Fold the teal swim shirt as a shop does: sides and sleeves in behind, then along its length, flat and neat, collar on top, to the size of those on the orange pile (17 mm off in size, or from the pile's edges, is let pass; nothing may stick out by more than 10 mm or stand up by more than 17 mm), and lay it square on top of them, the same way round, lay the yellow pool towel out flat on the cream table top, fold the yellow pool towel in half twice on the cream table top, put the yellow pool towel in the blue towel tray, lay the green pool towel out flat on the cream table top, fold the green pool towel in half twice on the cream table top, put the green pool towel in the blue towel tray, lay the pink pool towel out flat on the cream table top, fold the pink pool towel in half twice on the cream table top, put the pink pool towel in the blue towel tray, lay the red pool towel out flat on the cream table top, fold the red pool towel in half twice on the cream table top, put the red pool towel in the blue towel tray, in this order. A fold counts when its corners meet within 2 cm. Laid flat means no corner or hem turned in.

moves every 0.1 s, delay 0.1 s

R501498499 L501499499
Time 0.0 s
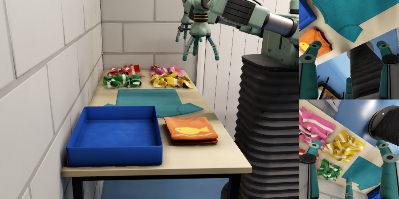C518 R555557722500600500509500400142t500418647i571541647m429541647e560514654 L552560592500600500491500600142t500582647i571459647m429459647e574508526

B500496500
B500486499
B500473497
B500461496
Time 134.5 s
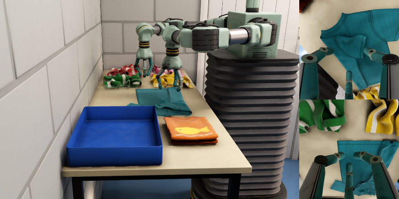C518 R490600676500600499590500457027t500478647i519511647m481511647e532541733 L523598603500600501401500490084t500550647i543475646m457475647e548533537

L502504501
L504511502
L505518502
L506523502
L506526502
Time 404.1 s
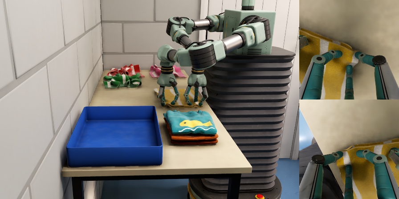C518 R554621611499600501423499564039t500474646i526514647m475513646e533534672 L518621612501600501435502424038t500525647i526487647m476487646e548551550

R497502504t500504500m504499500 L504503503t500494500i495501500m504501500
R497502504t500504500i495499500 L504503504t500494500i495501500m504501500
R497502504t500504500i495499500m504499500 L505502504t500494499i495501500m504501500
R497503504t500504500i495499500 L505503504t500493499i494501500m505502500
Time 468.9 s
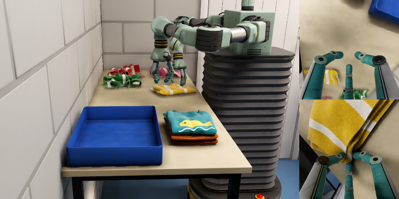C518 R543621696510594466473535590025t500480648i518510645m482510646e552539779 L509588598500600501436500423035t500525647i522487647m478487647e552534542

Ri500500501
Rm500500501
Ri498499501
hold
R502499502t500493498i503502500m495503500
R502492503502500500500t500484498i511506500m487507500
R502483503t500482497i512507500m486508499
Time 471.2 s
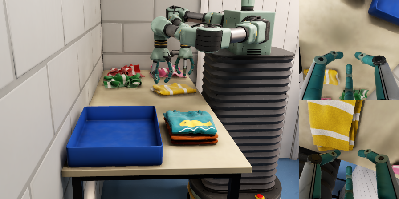C518 R549602693500600501509499600051t500467647i529517647m471517647e536522759 L509588598500600501436500423035t500525647i522487647m478487647e552534542

hold
hold
R501499499500502500500t500499500i501501500m499501500 L501499502499502500500t500507500i505497500m494497500
R501498497500505500500 L502499504499504500500t500509500i508495500m492496500
R500497495500508500500 L502498506500506500500t500508500m493496500
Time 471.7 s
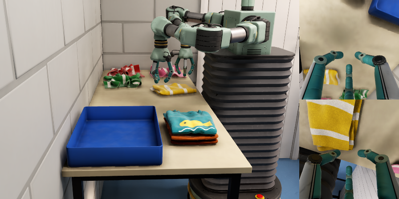C518 R549602694500600501510499600051t500467647i529517647m471517647e536522758 L509588598500600501435500424037t500526647i523487647m477487647e552534542

R500497495500510500500 L503499507500508500500
R500497494500511500500 L503499508500509500500
R501497494500512500500 L503499509500510500500
R501496493500514500500 L503499509500511500500
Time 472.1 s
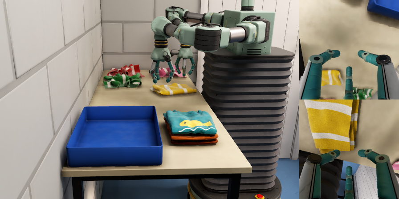C518 R548602692500600501519499598053t500466647i530517647m470517647e535523757 L510588600500600500430500429053t500534647i530483647m470483647e551533543

R501496492500515500500 L503499510500512500500
R500496491500516500500 L504499511500512500500
R500496491500517500500 L504499512500513500500
R500496491500518500500 L504499512500514500500
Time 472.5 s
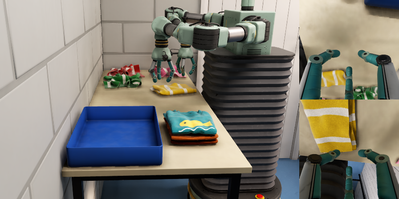C518 R548601689501600501534499594053t500466647i530518647m470517647e534524755 L510588603500600500421500438053t500534647i530483647m470483647e550533545

R500496491500519500500 L504499513500515500500
R500496490500519500500 L504500514500515501500
R500496490500520500500 L504500514500516501500
R501496489499521501500 L504500514500516500500
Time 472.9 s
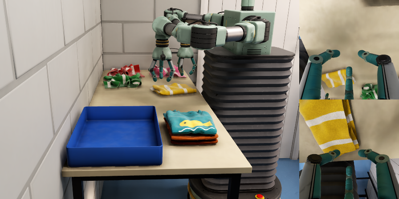C518 R548600687501600501553499585053t500466647i530518647m470517647e532526752 L511588607500600500413500451053t500534647i530483647m470483647e548532547

R501497489500522501500 L504500514500517500500
R501497489500522501500 L504500515500518500500
R500497489500523500500 L504500516500518500500
R500497489500523500500 L504501516500518500500
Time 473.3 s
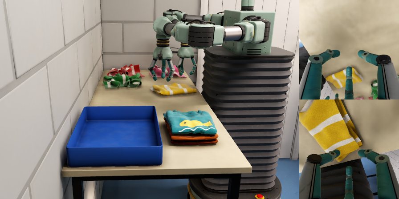C518 R548599683500600501571499570053t500466647i530518647m470517647e531528749 L512589611500600500405500468053t500534647i530483647m470483647e546532550

R500497489499524500500 L504501517500519500500
R501497489500524500500e496506489 L504501517500519500500
R501497489500525501500e495506490 L504501517500519500500
R502498489500525501500e495507489 L504501517500519500500
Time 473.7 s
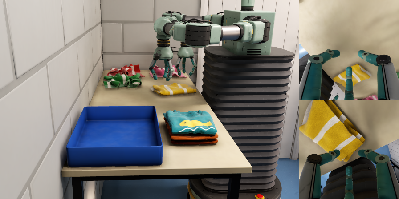C518 R547599679501600500587499549053t500466647i530518647m470517647e529530746 L513590616500600500401500488053t500534647i530483647m470483647e544531553

R501497489500525501500e496508490 L504501517500520501500
R502499489500525500500e496508491 L504502517500520500500
R502498490500525500500e497510490 L504501517500520500500
R502499490499525501500e497509492 L504501517500520500500
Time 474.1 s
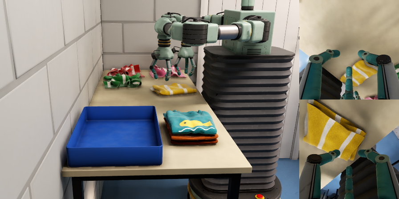C518 R548598676500600500597500524053t500466647i530518647m470517647e528532742 L514590622500600500401500510053t500534647i530483647m470483647e541530557

R502499490500525501500e497511490 L504502517501520501500
R502500490500525501500e497510489 L504503517501519501500
R502499490500525502500 L504502517502519501500
R502500490501525502500 L504504517502519501500
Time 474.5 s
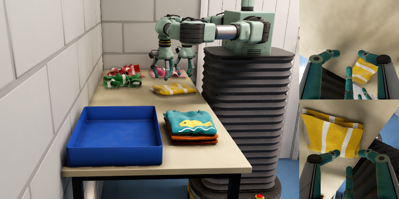C518 R548598673500600500600500496053t500466647i530518647m470517647e527535739 L515591627499600500405499531053t500534647i530483647m470483647e539530561

R503500490501525503500 L504505517503519500500
R502500490501524503500 L503505517503519501500
R502501491502524503500 L503505516503519501500
R502502491502524503500 L503505516503519501500
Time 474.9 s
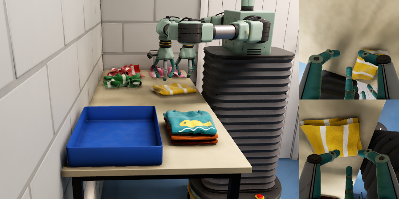C518 R548599670497600501595503469053t500466647i530518647m470517647e526538734 L516593633499600503414498551053t500534647i530483647m470483647e537531564

R503502492502523503500 L503506516504518501500
R503502492502523504500 L503506516504518501500
R503502492502522504500 L503506515504517501500
R502502492502522504500 L503506514504517501500
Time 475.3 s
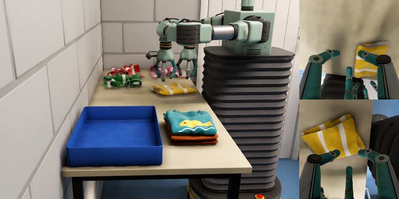C518 R548599667495600505584507446053t500466647i530518647m470517647e525540728 L516595638499600507426495567053t500534647i530483647m470483647e536532566

R502502493502521504500 L503506514504516500500
R502502493502520504500 L502506514504516500500
R502502494502519503500 L502506513504515501500
R502502494502519503500 L502506513504515501500
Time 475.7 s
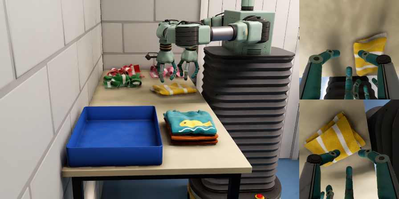C518 R549600665492599509568512428053t500466647i530518647m470517647e524542722 L517597642501599511439491579053t500534647i530483647m470483647e535534568

R502502494502518503500 L502506512504514501500
R502502495502517503500 L502506512504513501500
R502502495502516503500 L502506511504512501500
R502502496502515503500 L502505510503511500500
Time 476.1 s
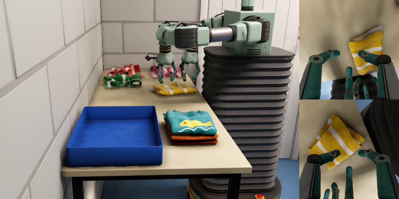C518 R549601663491599513552516416053t500466647i530518647m470517647e524544718 L517600646502599515453487587053t500534647i530483647m470483647e535536570

R502502496502514503500 L502504509503511500500
R502502497502513502500 L502504509503510500500
R502502497501511502500 L502504508503509501500
R502501497501510502500 L502503507502508501500
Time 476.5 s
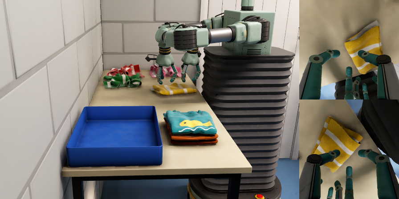C518 R549602661491598517538519409053t500466647i530518647m470517647e524545714 L518602649504598518464484592053t500534647i530483647m470483647e534538571

R502501497501509502500 L502502506502507501500
hold
L501500503
L501499502500501500500
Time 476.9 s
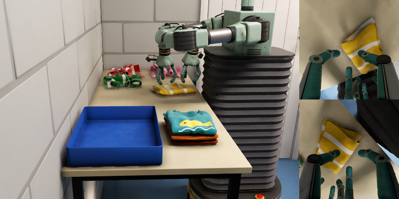C518 R549603660491598519528521406053t500466647i530518647m470517647e524547711 L518603651505598520471482594053t500534647i530483647m470483647e534539572

L501499501
hold
hold
R501502501 L501502500
R501506501 L502506500501500501500
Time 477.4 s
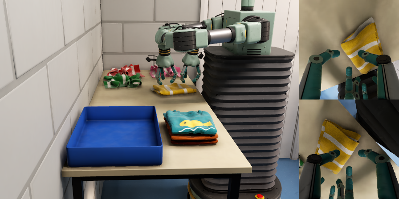C518 R549603660491598519527521406053t500466647i530518647m470517647e524547711 L518603652505598520472482594053t500534647i530483647m470483647e534539572

R501511501501500500500 L502511500501499502500
R501515500 L503515501502499503500
R501518500502500501500 L503518501502499503500
R501520500 L503520501502499503500
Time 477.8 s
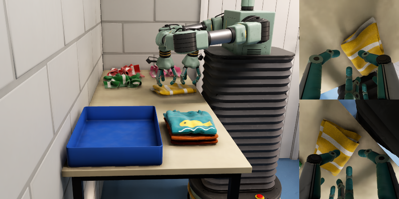C518 R549606660491598519527521406053t500466647i530518647m470517647e524549711 L518606652503598521472480594053t500534647i530483647m470483647e534541572

R501521501502500501500 L502521501502499504500
R501521501502500500500 L503521501502499504500
R501520501502500500500 L503520501502500504500
R501519500502499500500 L503519501502500503500
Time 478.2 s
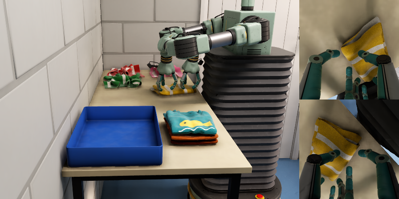C518 R549613661490597522527524407053t500466647i530518647m470517647e525553710 L519613652500597524472477593053t500534647i530483647m470483647e536547570

R502516500 L503516500502500503500
R501513500 L503513500
R501508500 L502508500
hold
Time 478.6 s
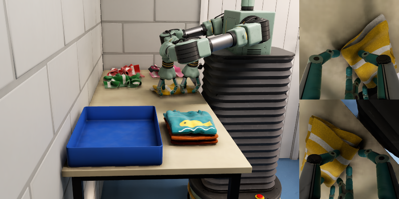C518 R550619661490597524527525407053t500466647i530518647m470517647e526556709 L519619652497597526473474593053t500534647i530483647m470483647e537551569

hold
hold
R501499501
hold
Lt500501500
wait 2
R501500501 L501500501
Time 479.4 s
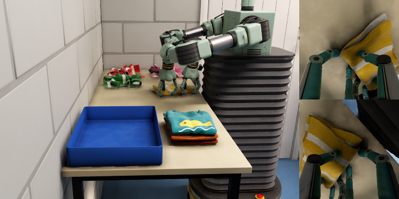C518 R550620661490597523528525407053t500466647i530518647m470517647e526557710 L519620652496596526472474593053t500535647i530483647m470483647e537552569

R501501501 L500501501
R501502501 L500502502
R500502501 L501502502
R500502502 L501502502
hold
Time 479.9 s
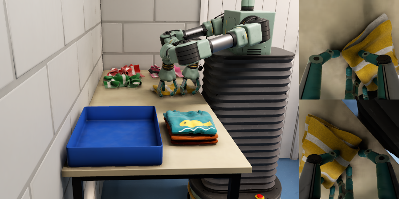C518 R550620661490597523528525407053t500466647i530517646m470517647e526557710 L519620652496596526473474593053t500535647i530483646m470483647e537552569

L501501501
R500501501 L501501501500500500500
Rt500499500
hold
Ri501500501
Li500501501
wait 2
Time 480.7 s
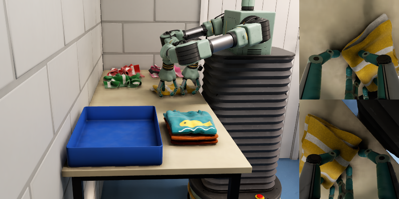C518 R550621660490597523528525407053t500465646i530517646m470517647e526557710 L519621652495596526473474593053t500535647i529483646m470483647e537552569

hold
Li501500501
Ri501501502
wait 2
Rt500505500i495498500m504497500 Lt500495500i496502500m504502500
Ri495497500
R500501501m504497500 L501501500t500495500m504502500
R501500500t500505500i495498500m505498500 L502501499t500495500i496502500m504503500
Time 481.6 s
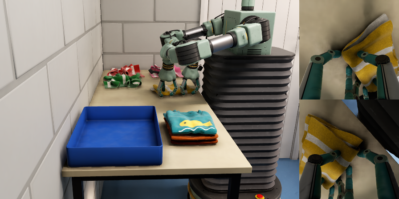C518 R550621661491597523528525407046t500468647i526515647m473515647e526557710 L519621652495596526473474593047t500531647i527485646m473484647e537552570

R501500499t500505500i495498500m505498500 Lt500494500i496502500m504503500
R501501499t500505500i495498500m505498500 L502502498i496502500m504503500
R501501498t500506500i495498500m505497500 Lt500493499i496502500m505502500
Rt500506500i495497500m505497500 Lt500498499i496502500m505502500
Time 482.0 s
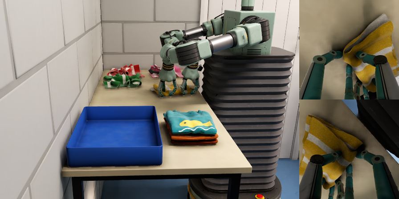C518 R550621661490597524528525407038t500471647i522512647m478513647e526557710 L519621652495596526473473592039t500529647i523487646m476487647e537553569

R501501498t500502499m505497500 L502502498i496502500m505503499
Ri495497500m505496500 Li496502500m506503499
R501502499500500500500i495497500m506496499 L502502498i496502500m506503499
R501502499m506496499 L501502498t500498499i496502500
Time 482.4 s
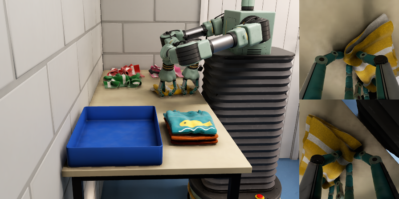C518 R550621660490597524528526407031t500471647i517510647m482511648e526557709 L519621652495596527473473592034t500529647i521489647m480489647e537553569

R501501499t500501499i495497499m506496499 Li495502500m505503500
R500501499i495497500m506497500 Lt500498500i495502500m505503500
Ri495498500 Lt500499500i495502500m506503500
Rt500501500i495498500m506497499 Li494502500m507504499
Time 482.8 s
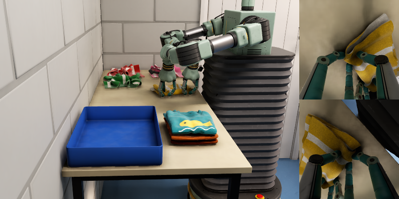C518 R550621660490597524527526407026t500469647i513507647m486508648e526557708 L519621651495596527473473592031t500530647i518491647m483490648e538553568

Ri494497499m507496499 Li493502499m508504498
Rt500501500i493497499m507496499 L501502500i493502499m508504498
Ri493497499m507496499 Li493502499m504501498
R501502502i493497498m504499498 L502501500t500497499i496500499m504502498
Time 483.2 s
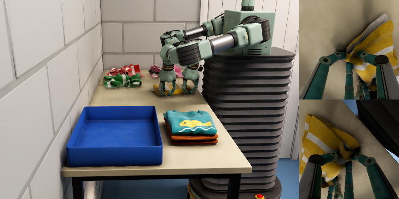C518 R550621659490597524528526407022t500468647i511505648m488506649e526557708 L519621651496596526473473592028t500531647i516493648m485492648e538553568

R501502502i495498498m505498498 Lt500483494i481509489m520511488
Rt500516495i480490487m521489487 Lt500471487i467517475m533519474
Rt500528488i467482472m535481472 Lt500464480i460521462m540523461
Rt500537480i460478457m542477457 Li465518467m537519464
Rt500532482i461480459 Lt500472484i467516469m536518466
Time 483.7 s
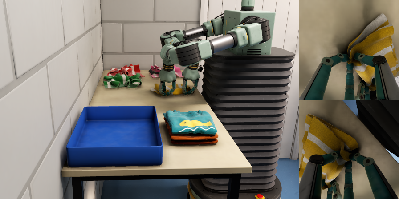C518 R549621659490597524528526407014t500473645i508502647m490503648e526557708 L519621651496596526473473592010t500521644i508498643m491498645e538553568

Rt500529484i461481461
Ri462481461m541481459
hold
Re499494500
Re497486498
Re495478496
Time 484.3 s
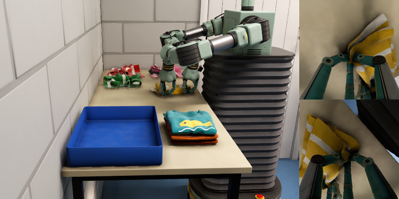C518 R549621659490597524528526407011t500477644i507501646m490501647e526557708 L519621651496596526473473592009t500520643i508499643m491498644e538553568

Re495475494
R501498503 L501498502
R500494505499502500500 L500494504498500499500
R500489507 L500489506
